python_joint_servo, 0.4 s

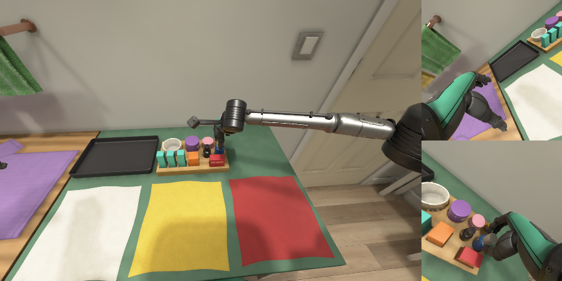R joints 93 39 -96 106 46 -70 76, 555 -82 876, 2 -2 -100, 100 0 2, 28, tips 16 24 125, 24 66 125, 6 68 126, -10 43 56, -22 42 52. L joints 107 125 -83 136 89 -67 12, 330 432 1010, -1 1 -100, -100 0 1, 96, tips 15 12 123, 21 -106 124, 4 -106 125, -13 -107 122, -28 -104 102. Torso joints 229. Base. Head -5 36. Camera 149 -8 1284, 71 -7 -70, -9 -100 1
right.servo_j([1.617, 0.680, -1.681, 1.844, 0.796, -1.228, 1.332])
right.gripper.move(0.028)
right.move_thumb(0.016, 0.024, 0.125)
right.move_index(0.024, 0.066, 0.125)
right.move_middle(0.006, 0.068, 0.126)
right.move_ring(-0.010, 0.043, 0.056)
right.move_little(-0.022, 0.042, 0.052)
left.servo_j([1.859, 2.183, -1.453, 2.367, 1.551, -1.170, 0.201])
left.gripper.move(0.096)
left.move_thumb(0.015, 0.012, 0.123)
left.move_index(0.021, -0.106, 0.124)
left.move_middle(0.004, -0.106, 0.125)
left.move_ring(-0.013, -0.107, 0.122)
left.move_little(-0.028, -0.104, 0.102)
torso.move(0.229)
base.move(0.000, 0.000, 0.000)
head.move(-0.087, 0.630)

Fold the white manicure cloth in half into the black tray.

right.gripper.move(0.041)
right.move_thumb(0.015, 0.018, 0.125)
right.move_index(0.024, 0.074, 0.126)
right.move_middle(0.006, 0.075, 0.126)
right.move_ring(-0.010, 0.042, 0.064)
right.move_little(-0.021, 0.039, 0.057)
head.move(-0.087, 0.628)
